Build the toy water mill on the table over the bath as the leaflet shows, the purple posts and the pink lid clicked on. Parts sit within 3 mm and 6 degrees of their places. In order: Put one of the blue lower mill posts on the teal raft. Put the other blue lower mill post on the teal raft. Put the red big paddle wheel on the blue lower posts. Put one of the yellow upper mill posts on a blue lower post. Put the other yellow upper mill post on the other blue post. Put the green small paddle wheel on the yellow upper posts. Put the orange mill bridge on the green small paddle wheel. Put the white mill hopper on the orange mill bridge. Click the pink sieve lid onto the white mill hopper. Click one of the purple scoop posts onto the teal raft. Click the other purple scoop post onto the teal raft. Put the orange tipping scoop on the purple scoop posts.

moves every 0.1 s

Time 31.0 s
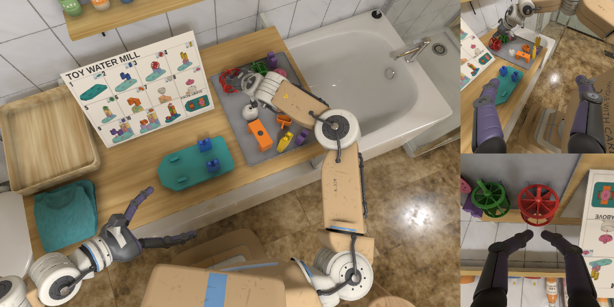C571 R505725396473571565407500462012t500485646i500514647e561656313 L466668271567552553570479432126t500575646i500426647e372653234

hold
R498506502
R495515507
R495519511
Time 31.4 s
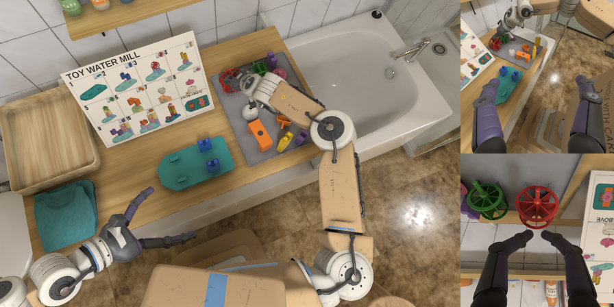C571 R504729398473571565408500462012t500485646i500514647e558659313 L466668271567552553570479432126t500575646i500426647e372653234

R495519511
R496514508
R497509505
hold
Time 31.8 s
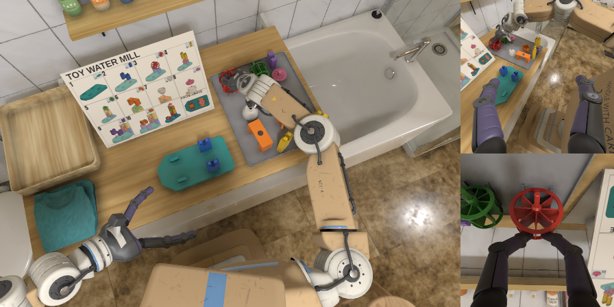C571 R502736402473571565408500462012t500485646i500514647e552666313 L466668271567552553570479432126t500575646i500426647e372653234

hold
R501498498
Rt500505500i500495500
hold
